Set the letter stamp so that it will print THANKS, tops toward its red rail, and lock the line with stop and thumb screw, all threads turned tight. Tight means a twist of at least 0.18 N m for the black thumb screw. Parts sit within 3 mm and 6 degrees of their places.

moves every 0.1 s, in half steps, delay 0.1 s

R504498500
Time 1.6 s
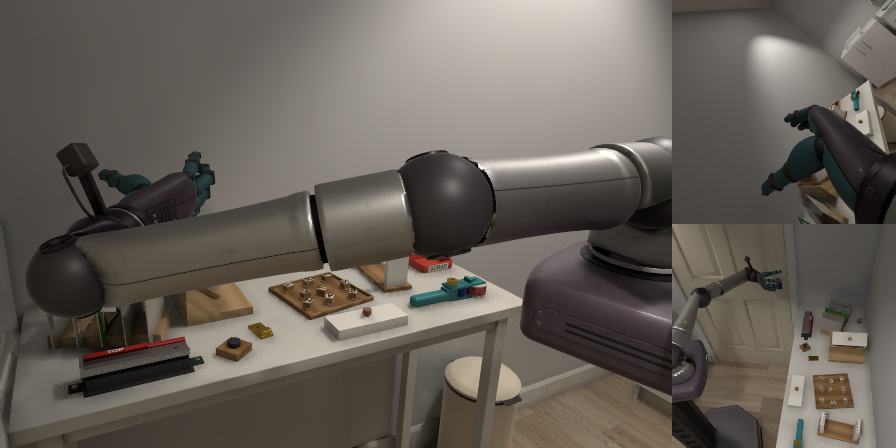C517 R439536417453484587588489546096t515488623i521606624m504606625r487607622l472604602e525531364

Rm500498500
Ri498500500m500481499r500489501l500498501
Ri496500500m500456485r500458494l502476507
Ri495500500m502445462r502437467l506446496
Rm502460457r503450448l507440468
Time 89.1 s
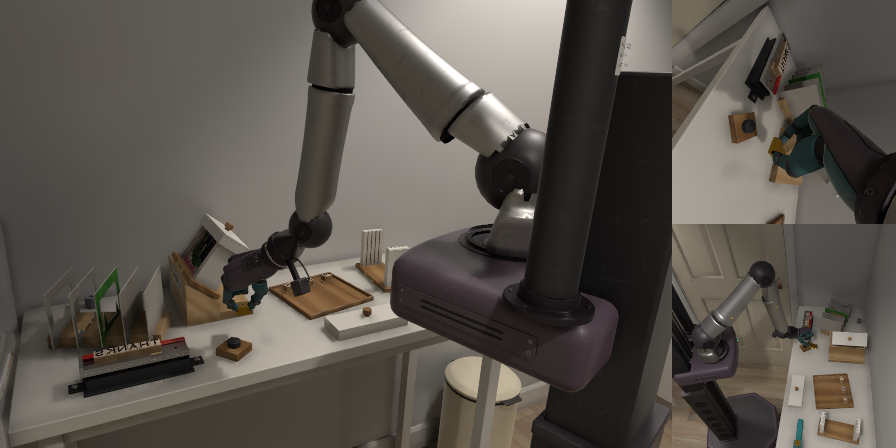C517 R455614473494586550401500487007t515531624i516561625m506544563r490542557l478541552e498481444

R452496462502558501500r499501499l500501499
R457496467502550501500
R461496472502546501500
R460496473502546501500e478530394
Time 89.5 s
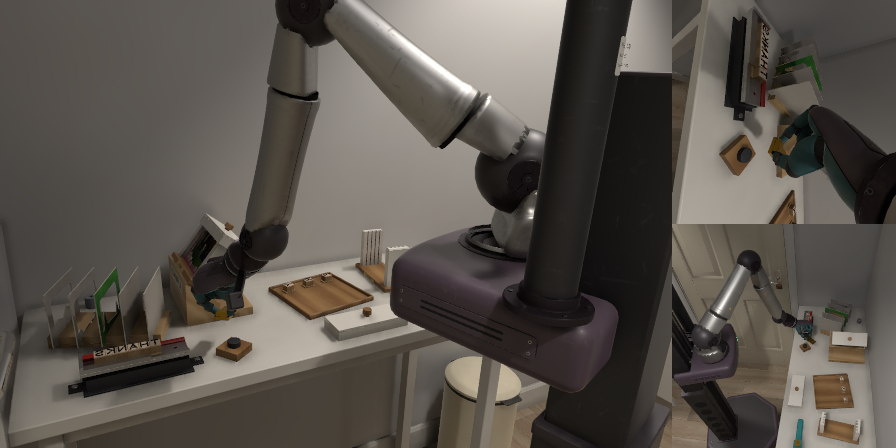C517 R447613466514586549404500526007t515531624i516561625m506545562r490542556l478542551e491484419

R456496471502546501500e483528436
R456498471500548500500e485524490
R457498470500550500500e485524531
R461498472498554499500e482532545
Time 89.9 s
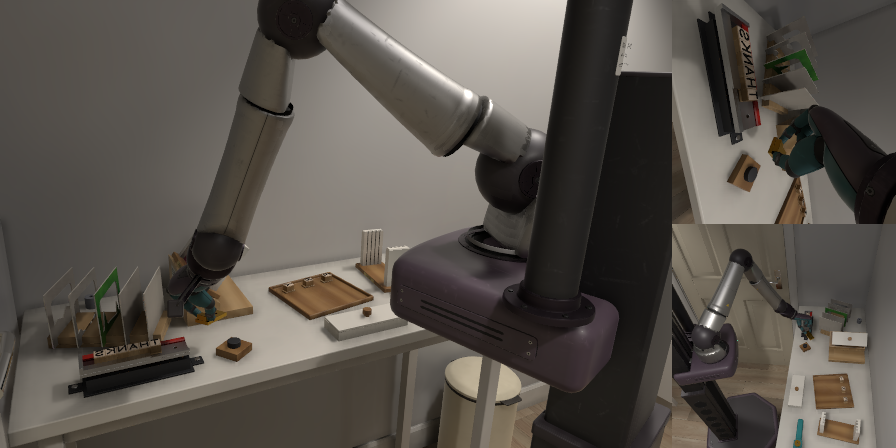C517 R439613461525586545413499550007t515531624i516561625m506545562r489542556l478542551e488488414

R455496466500560500500e474548534
R446498461500570500500e465570517
R451502461498564499500
R466510470498548499500
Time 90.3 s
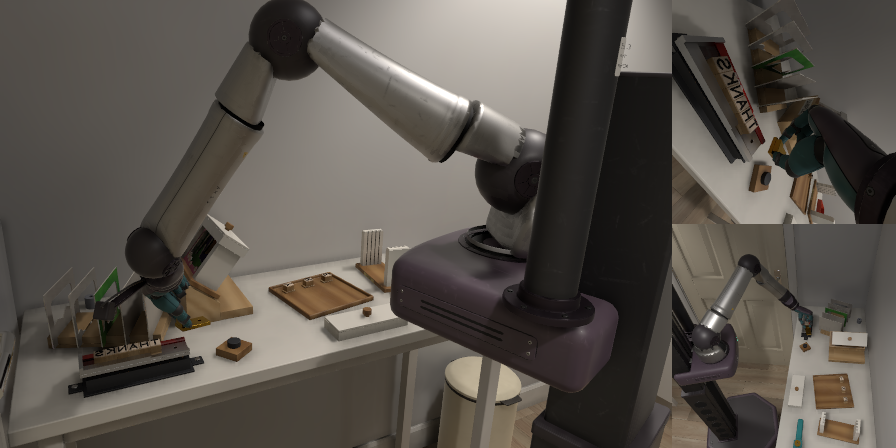C517 R430613454540586532439499580007t515531624i516561625m506545562r489542556l478542551e483499419

R484510484498526499500
R494508494500512500500
hold
hold
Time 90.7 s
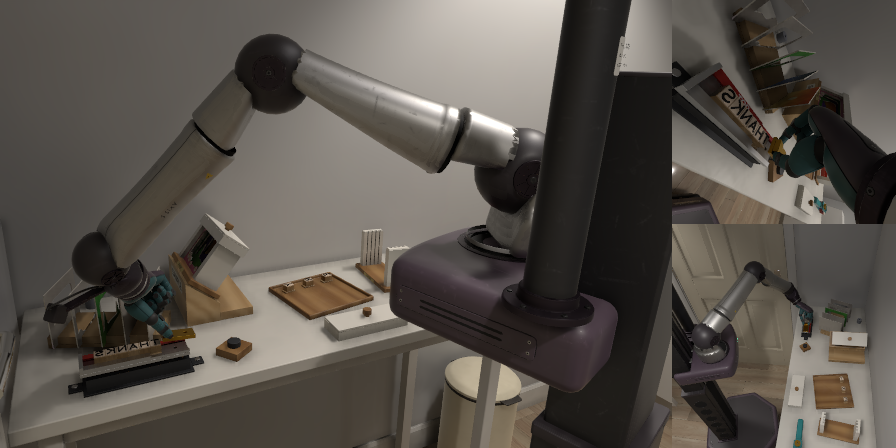C517 R427615451546586523454501589007t515531624i516561625m506545562r489542556l478542551e480505419

hold
R504504502502498496500
R504510502503498495500
R502518501507498492500
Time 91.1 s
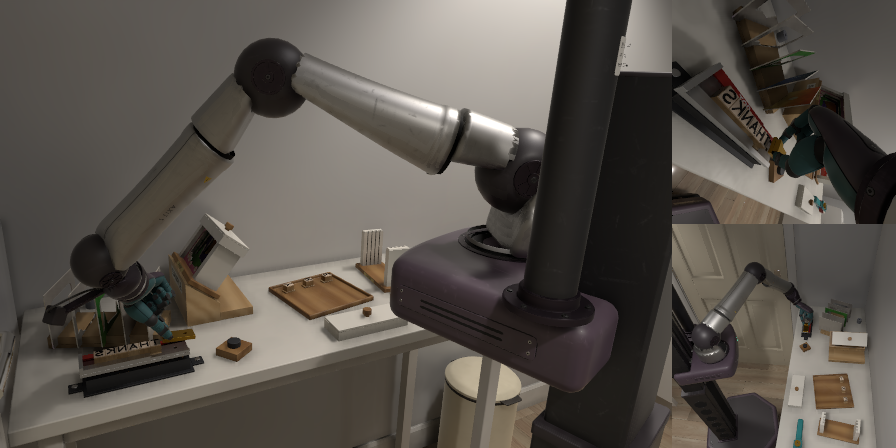C517 R427616451548584525453500588007t515531624i516561625m506545562r489542556l478542551e480506419

R501522498507498492500
R503522499504498493500
R503516499502498496500
R498510499
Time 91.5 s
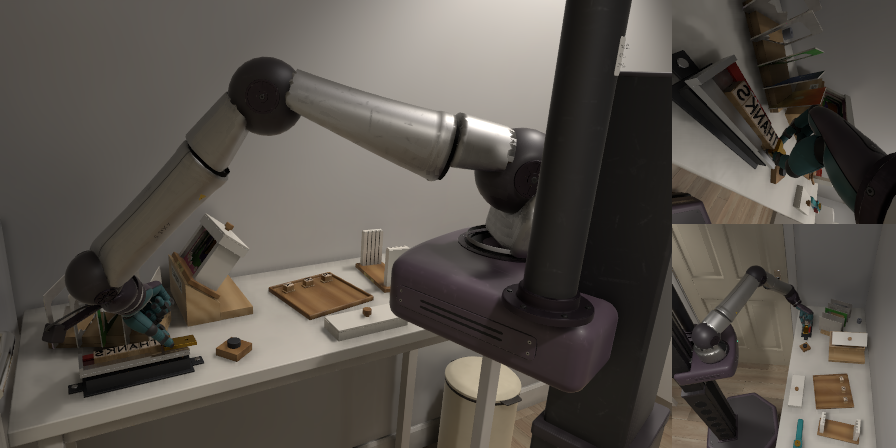C517 R427620451551582527452500588007t515531624i516561625m506545562r489542556l478542551e478512418

R496504495t505533485r500501500
R490500492
R487498491
R484498491
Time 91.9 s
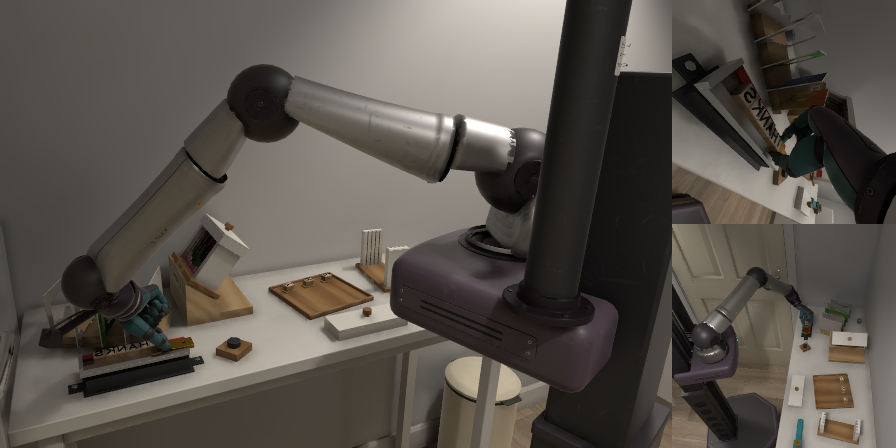C517 R425621450550582528452500588007t516531624i516561625m506545562r490543556l478542551e478514417

R486500492
R489500494
R494498494
hold
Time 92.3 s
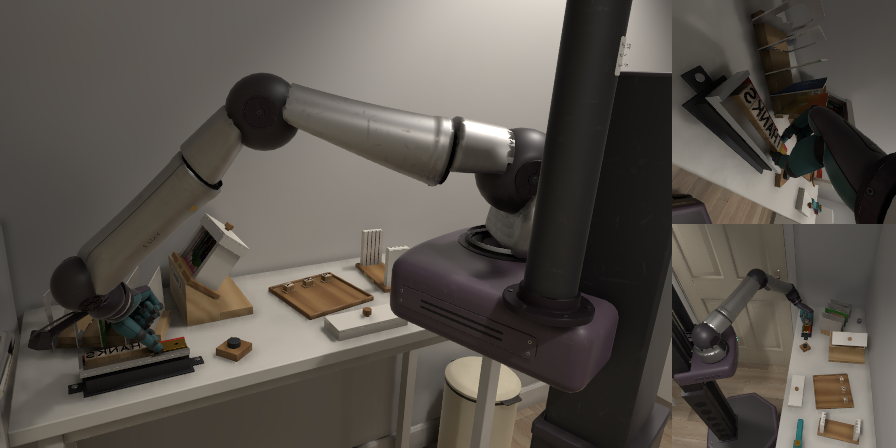C517 R423621449550582528452500588007t516531624i516561625m506545562r490543556l478542551e477516417

hold
hold
Rt503525490i504475489
Rt501509498i501491498
Rt500499500i499501500
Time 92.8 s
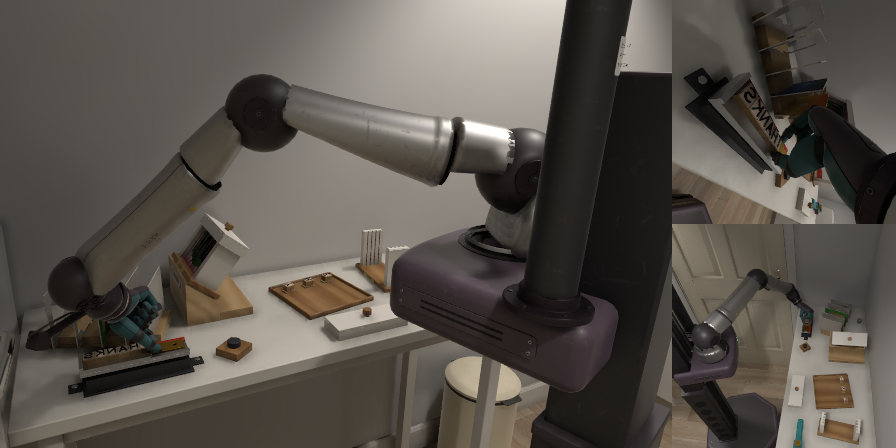C517 R423620449550582528452500588007t516531624i518561625m506545562r490543556l478542551e477516417

Rt500497500i499503500
Rt500495500i500504500
Rt499491500i499509500m500499505r500498503l501498504
Rt499493500i499510499m500499506r500499503l500499503
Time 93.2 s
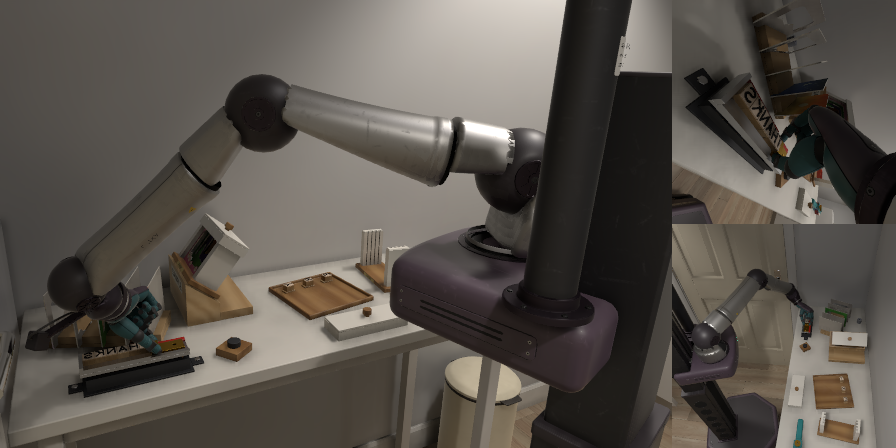C517 R423621449550582528452500588016t516525624i516567626m506544564r490543557l478541551e477516417

Rt499497500m500501507r500498506l501498505
Ri500501500m500500506r500499504
Rm500500505l500500502
Rm500499504r500500502l500500502
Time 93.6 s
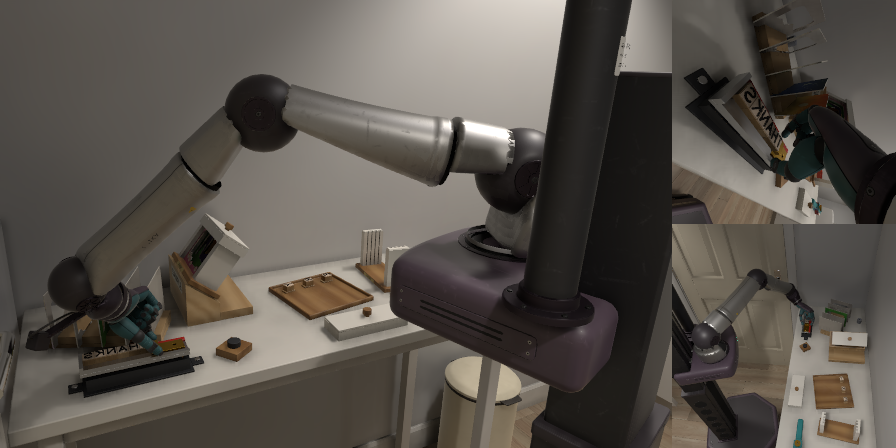C517 R423621449550582528452500588022t515521624i515573625m506544571r490541562l479539556e477516417

R503490499m500500502r500500502l501499502
R504482500m500500501r500500502l501499503
R508468502499502502500r500500502
R516462509497502505500
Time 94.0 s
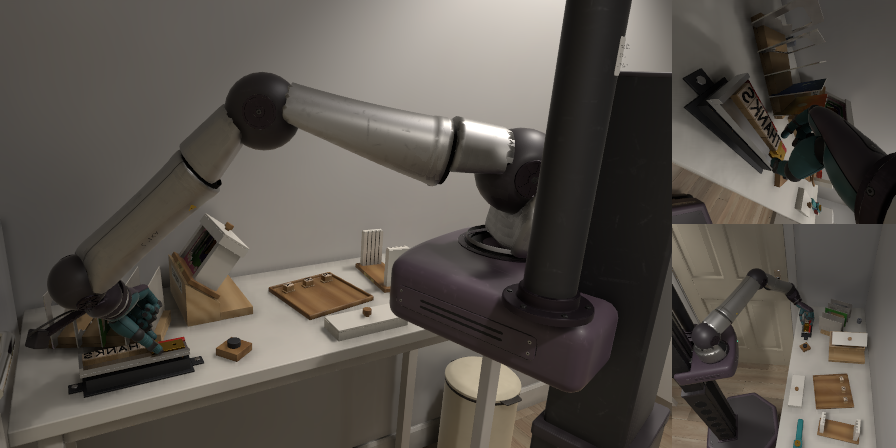C517 R423619449550582528452500588021t515522624i515572625m506544574r490541564l479538559e478514417

R539470521493504517500e521428512
R566486534486508529500r500499501e531408519
R597500547480512544500e544392524
R617508558475514553500e549394523
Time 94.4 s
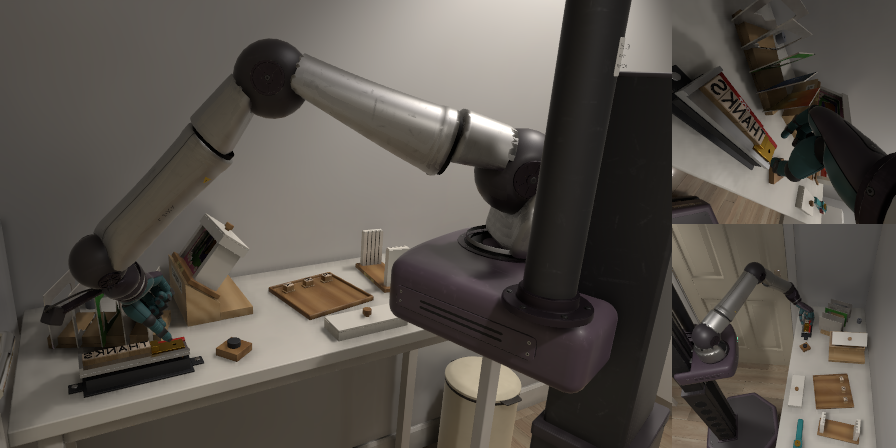C517 R430615453540589521455499589021t515522624i515572625m506544574r490540566l479538559e483498420

R622514556475512553500e544416504
R616518550477512549500e527450464
R595520539482510540500e506488430
R570520527486510529500e492518420
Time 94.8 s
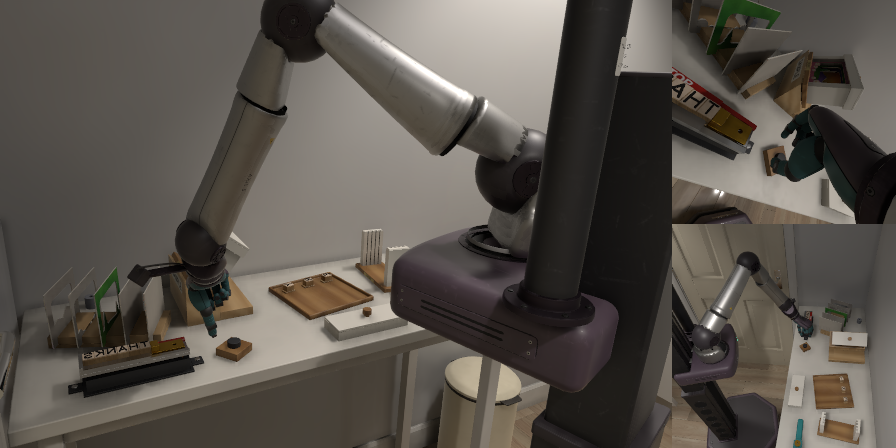C517 R449618463510599506462498593021t515522624i515572625m506544574r490540566l479538559e489487416

R544520515490506518500e487528440
R524516506
R510510503
hold
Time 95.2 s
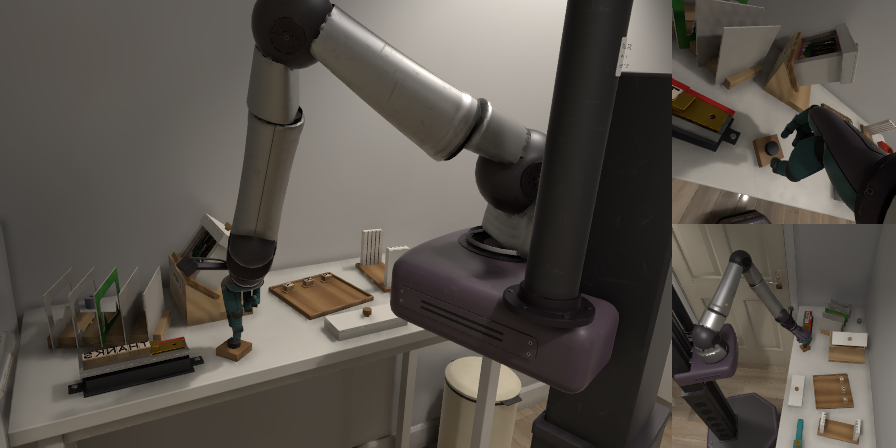C517 R456622466500600500465500594021t515522624i515572625m506544574r490540566l479538559e487490409

hold
hold
R502500501500502500500
R499504502
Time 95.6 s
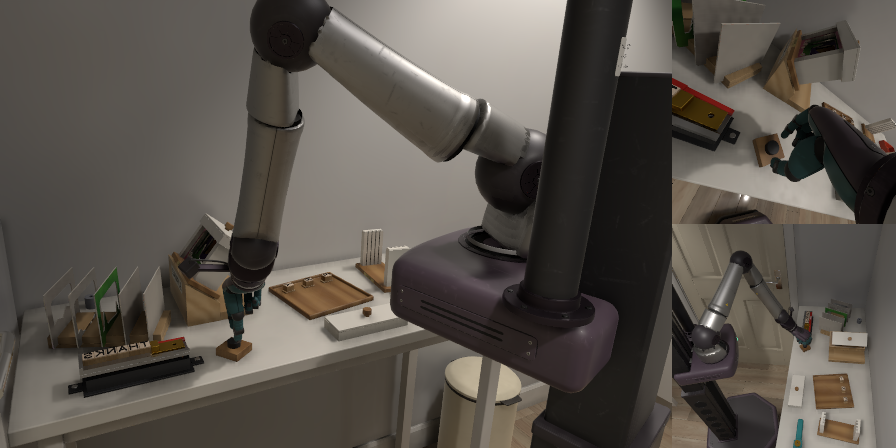C517 R456622466500600500465500594021t515522624i515572625m506544574r490540566l479538559e487490409

R498508504500502500500
R497514505500502500500
R500520504
R502524501
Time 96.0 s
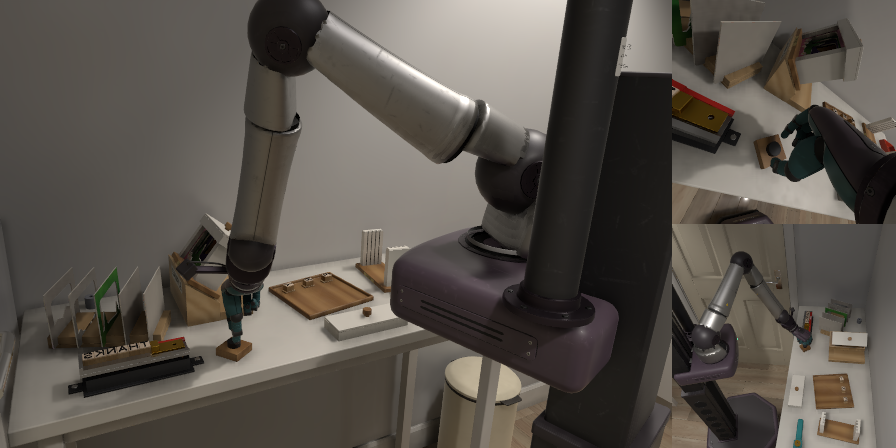C517 R455624466500600500467500594021t515522624i515572625m506544574r490540566l479538559e486493409

R503520499
R504514500
hold
R502502501
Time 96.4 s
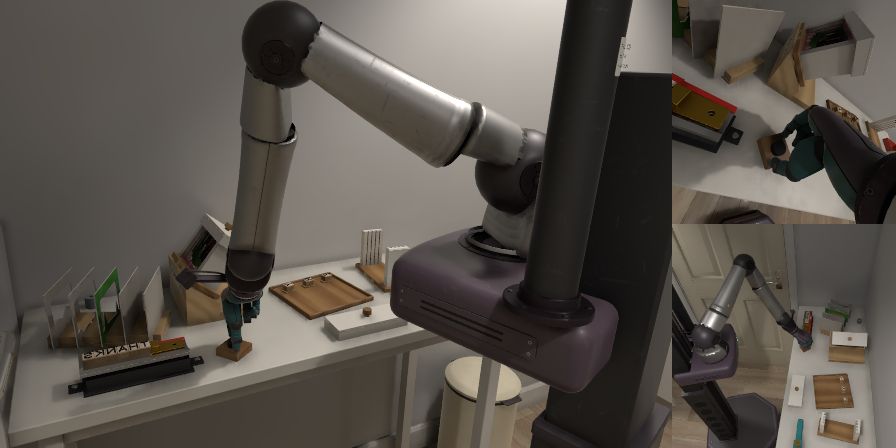C517 R455628466500600500467500594021t515522624i515572625m506544574r490540566l479538559e484496410

hold
hold
hold
Ri499499500
